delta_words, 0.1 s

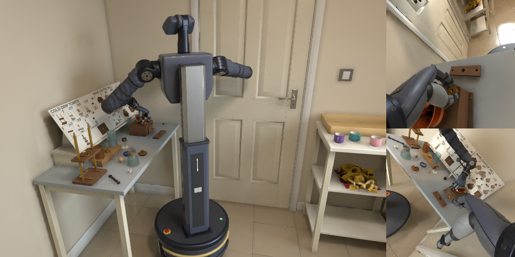R -42 493 1907, 0 100 0, -99 0 -12, 96, tips 15 -12 123, 21 106 124, 4 106 125, -13 107 122, -28 104 102. L -383 674 1890, 0 100 -4, -94 -1 -33, 16, tips 17 -28 125, 23 -60 126, 5 -59 126, -10 -42 62, -22 -41 56. Base. Camera 1541, -1 36 93, 100 3 0

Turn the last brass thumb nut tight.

R right 0i500500500 L left 1 down 1 away 1 tipaway 0 close 15t495487496i501509497m504504497r500500500l500500500 B500500500
